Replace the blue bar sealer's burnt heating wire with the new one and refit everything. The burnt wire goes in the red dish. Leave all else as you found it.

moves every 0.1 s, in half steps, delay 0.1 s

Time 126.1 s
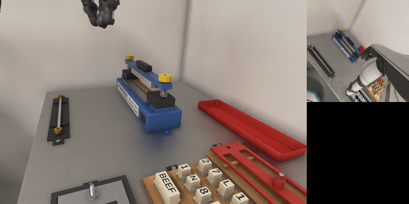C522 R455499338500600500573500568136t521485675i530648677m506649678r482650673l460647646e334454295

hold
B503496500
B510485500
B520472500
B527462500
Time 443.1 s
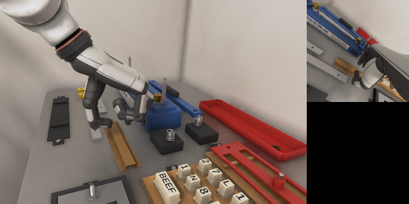C522 R480558350500600500591500541013t524542654i525591656m509562605r486557594l470556584e364474280

R500538498
R500540498
R502530500
R500516500
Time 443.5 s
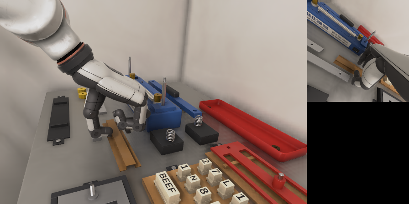C522 R480564350500600500592500540013t524542654i525591656m509562605r486557594l470556584e365474281

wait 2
Ri500501501
Rt500502500i500498501
Rt500505500i500496500
Ri501495500
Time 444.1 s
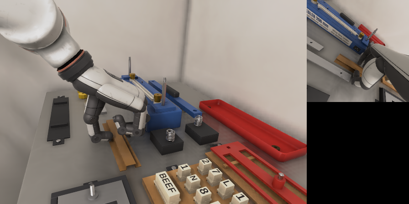C522 R480567349500600501592500540013t524542654i525591657m509562605r486557594l470556584e365474281

Rt500504500i501494500
Ri501495500
Rt500502500i500495500
Rt500499500i500499499
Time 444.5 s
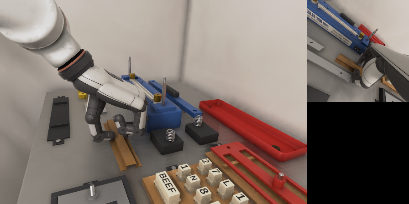C522 R480566350500600500592500540005t525547655i526584657m509562605r486557594l470556584e365474282

Rt500500499i500498498
Rt500502499i500497498m500500496r500500497l500500497
Rt500502499r500500496l500500496
Rt500503499i500496499m500500495r500500496
Rt501504499i501495499m500500495r500500496l501501496
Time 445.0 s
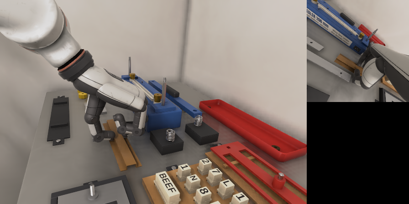C522 R480566350500600500592500540004t524547654i526583656m509562602r486557591l470556582e366474282

Rt501505498i501495498r500500496
Rt501506498i501494498m500500496r500501496l501501497
Rt500507497m500500496r500501496l500501497
Rm500500496r500501496l500501497
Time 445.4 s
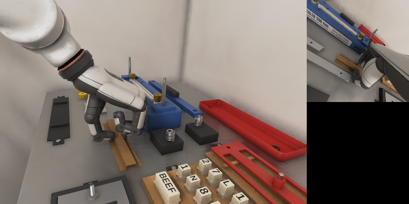C522 R480566350500600500592500540004t525546655i526582656m509562597r486557586l470557578e365474282

Ri501494497m500500496r500501496l500501497
Rm500501496r500501497l500501497
R500498498
R500488498m500502498r499502498l500501499
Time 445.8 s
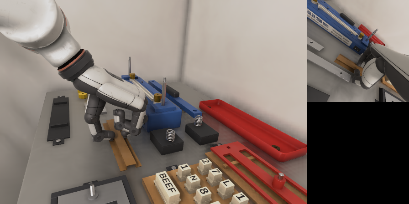C522 R480566350500600500592500540004t524546655i526582656m509562591r486559582l469558574e365474282

R500472500
R502450500506502503500
R502436500510500505500
R498424516512500505500
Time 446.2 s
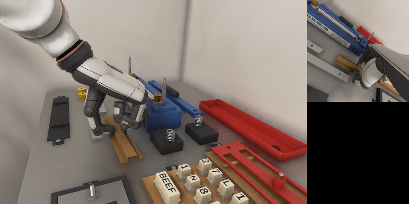C522 R480561350499600502592500539005t524546655i526582657m509564589r486560580l469559573e364474281

R494424542512500505500
R487444571508500505500
R483468593
R480482602
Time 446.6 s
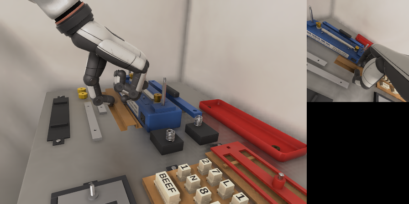C522 R478545359496599510592500539005t524546655i526582657m509564589r486560580l469559573e365474280

R479484606
R484484603
R492486602502500500500
R517492590
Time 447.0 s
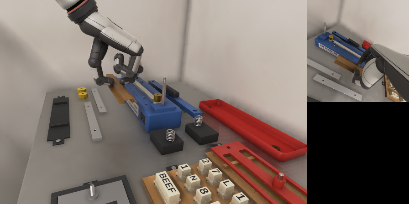C522 R474542381496600509592500539005t524546655i526582657m509564589r486560580l469559573e376472284

R540498580
R558504566
R567506553
R558506538
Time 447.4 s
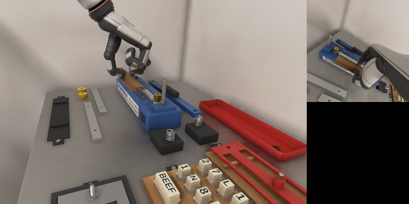C522 R481541400495600509592501539005t524546655i526582657m509564589r486560580l469559573e389471297

R542502524
R521500508
R508498499
hold
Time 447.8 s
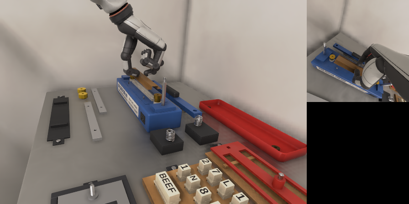C522 R490542406495599509592501539005t524546655i526582657m509564589r486560580l469559573e396472305

hold
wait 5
R498498498
hold
hold
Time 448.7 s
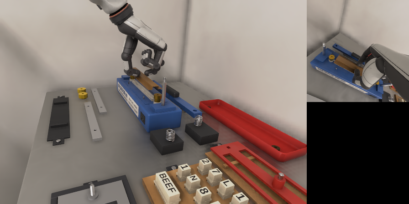C522 R490542406496599510592500539005t524546655i526582657m509564589r486560580l469559573e396472305

hold
R500512498496502498500
R500528500492504497500
R500534502492504497500
R500528500494502497500
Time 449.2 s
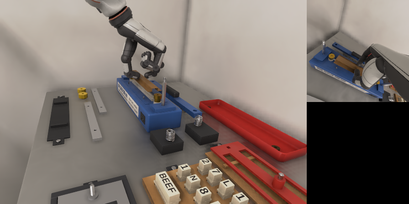C522 R490545406497600507593500538005t524546655i526582657m509564589r486560580l469559573e396472306

R498514500
hold
hold
hold
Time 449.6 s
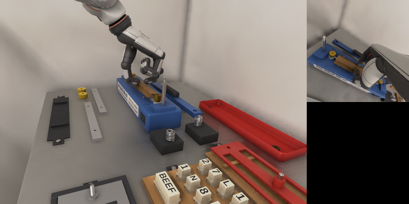C522 R490549406498600504593500537005t524546655i526582657m509564589r486560580l469559573e397473307

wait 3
R500500498
R500504498
R500510498
R498510498
R498510498t502507497r500501499
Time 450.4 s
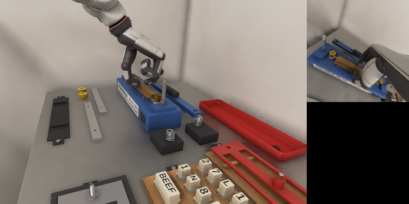C522 R490550406498600505593500537005t524546655i526582657m509564589r486560580l469559573e397473307

R498510498
hold
hold
Rt501506498
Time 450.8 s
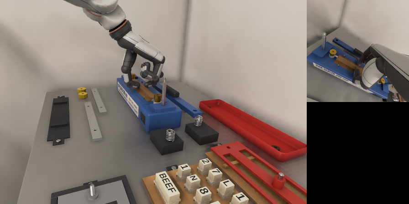C522 R490552406498600504593500537005t524547654i526582657m509564589r486561580l469559573e397473308

Rt500502499i500498499
Rt500499500i500501500
hold
Rt500497500i500502500
Rt500497500i500503500
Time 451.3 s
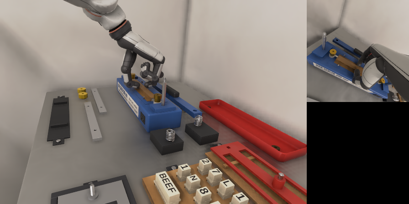C522 R490552406498600504593500537006t524546654i526583657m509564589r486561580l469559573e397473308

Rt500495500i499506500m500500501r500500501l500500501
Rt500494500i499509500m500499507r500500504l500500504
Rt500496500i499507500m500497510r500498505l501497507
Rm500498511r500497510l501498504
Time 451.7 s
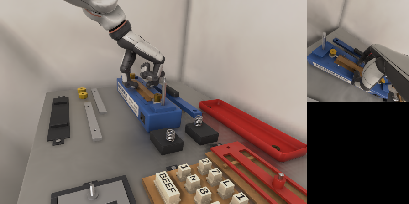C522 R490552406498600504593500537016t524540654i525591657m509563594r486561582l468559575e397473308

Rm500500508l501498506
Rm500501505r500501505l501499505
R500496498m500500503r500500503l501498504
R498480498l501500502
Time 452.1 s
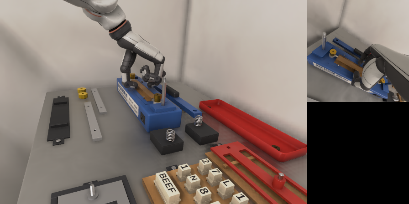C522 R490552406498600505593500537017t524539654i524594657m509562604r486559591l469556582e397473308

R494460497r500499502l501500502
R466460497498500500500
R432476495496498500500l500500501
R408488497496498498500
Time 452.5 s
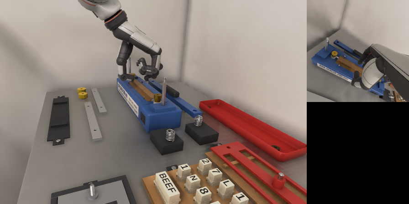C522 R486546406498600504593500537017t524539654i524594657m509561605r486558593l470556585e395472306

R400498498496498498500m500500501
R401516504496498500500
R406532511496498502500
R422548518496498502500
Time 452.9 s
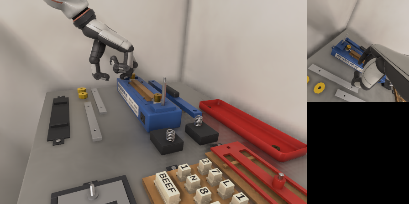C522 R465547407500600502592499538017t524539654i524594657m509561605r486558593l470556585e388471298

R435558524
R454552519
R469536513
R483518506
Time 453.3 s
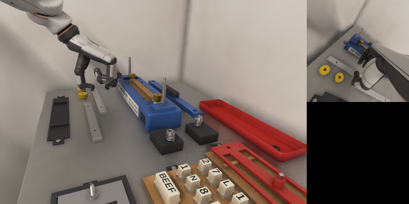C522 R452558411500600500592500539017t524539654i524594657m509561606r486558593l470556585e387471299

hold
hold
hold
hold
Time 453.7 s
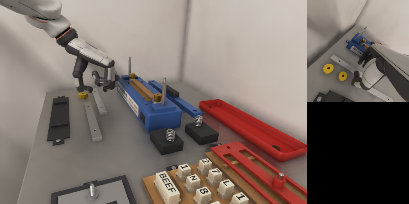C522 R451560412500600500592500539017t524539654i524594657m509561606r486558593l470556585e388471300

hold
hold
R500512498
R500526500
R500534500
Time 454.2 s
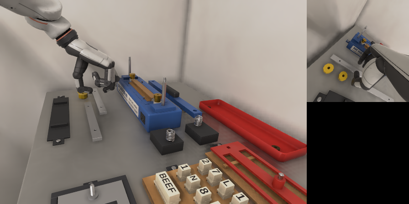C522 R451562412500600500592500539017t524539654i524594657m509561606r486558593l470556585e388471300

R500532500
R500526498
R500518498
R500508496
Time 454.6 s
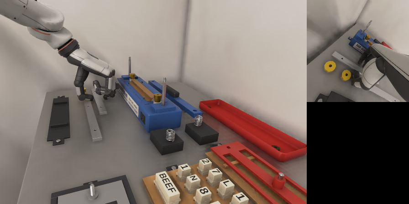C522 R451568412500600500592500539017t524539654i524593656m509561606r486558593l470556585e389471302

hold
hold
Rt500505500i500497501
hold
Ri500496501
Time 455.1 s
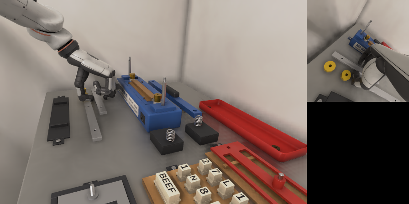C522 R451568412500600501592500539014t524541654i525592655m509561606r486558593l470556585e389471302

Rt500497500i500497501
Ri500497501
Ri500497501
R498506498i500497501
